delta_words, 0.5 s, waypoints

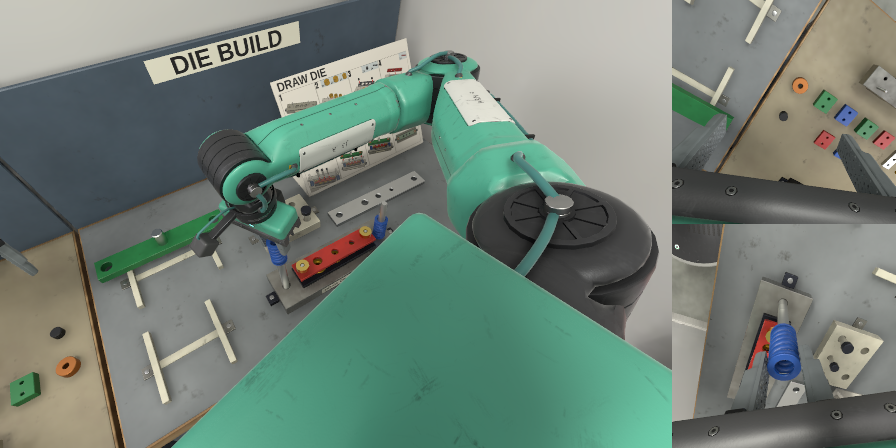R -107 488 325, 7 99 12, -89 1 45, 30. L -493 432 195, 0 100 0, -57 0 -82, 110. Base. Head -47 53. Camera 685, 0 80 60, 100 0 0

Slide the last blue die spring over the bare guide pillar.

R down 57 tipaway 0 close 10 L right 0 B500500500 E501500
